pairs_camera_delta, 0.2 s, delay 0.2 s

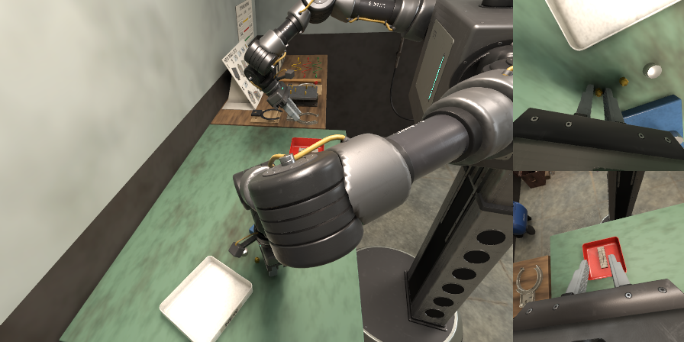R 146 -208 992, 68 65 34, -21 62 -76, 36. L 38 247 696, 6 79 62, -27 -58 77, 20. Camera 640, -7 -78 -62

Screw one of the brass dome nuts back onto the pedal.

R: position x=+0 y=+0 z=+0 rotation rx=+0.0 ry=-0.1 rz=+0.1 | L: position x=+0 y=+0 z=+0 grip=-20
